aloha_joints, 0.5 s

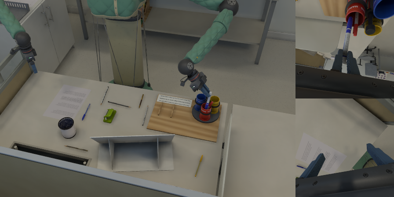R joints 72 77 -95 124 -107 73 -79, 563 -424 221, 0 0 -100, -78 -63 0, 110. L joints 32 75 -50 108 29 -91 -71, 666 686 236, 19 67 -72, -96 27 0, 12. Torso joints 837. Base. Camera 1947 601 1519, -67 -14 -72, -17 98 -3
[0.558, 1.303, -0.874, 1.877, 0.515, -1.581, -1.242, 0.11, 1.257, 1.346, -1.664, 2.160, -1.865, 1.276, -1.385, 1.00, 0.837, 0.000, 0.000, 0.000]

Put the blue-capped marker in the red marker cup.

[0.505, 1.238, -0.911, 1.802, 0.448, -1.520, -1.199, 0.09, 1.257, 1.346, -1.664, 2.161, -1.865, 1.276, -1.385, 1.00, 0.837, 0.000, 0.000, 0.000]
